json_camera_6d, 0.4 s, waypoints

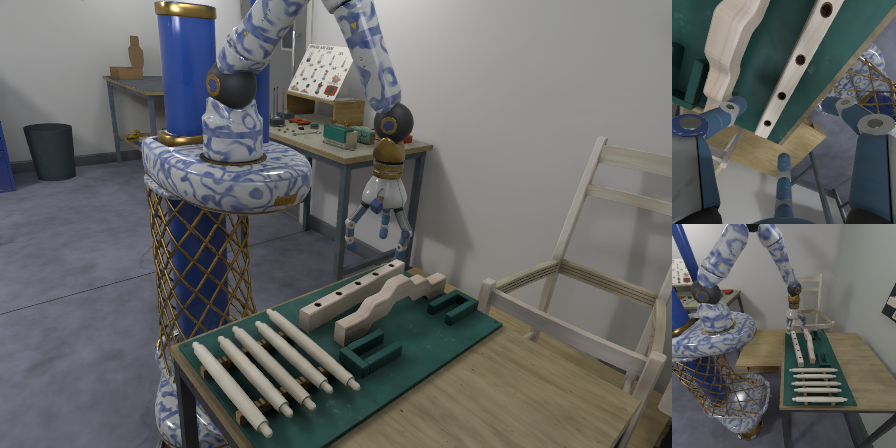R 90 41 914, -7 92 39, -69 -33 64, 94, tips 0 -55 147, 48 27 146, -48 28 146. Base. Camera 493, 7 -92 -39
{"arm": {"position": [0.090, 0.041, 0.914], "rotation": [-0.717, 0.227, -0.659, -0.693, -0.330, 0.641], "gripper": 0.094, "thumb": [0.000, -0.055, 0.147], "index": [0.048, 0.027, 0.146], "middle": [-0.048, 0.028, 0.146]}, "base": [0.000, 0.000, 0.000]}

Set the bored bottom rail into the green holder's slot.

{"arm": {"position": [0.098, 0.057, 0.918], "rotation": [-0.676, 0.247, -0.694, -0.733, -0.317, 0.602], "gripper": 0.094, "thumb": [0.000, -0.055, 0.146], "index": [0.048, 0.028, 0.146], "middle": [-0.048, 0.028, 0.146]}, "base": [0.000, 0.000, 0.000]}
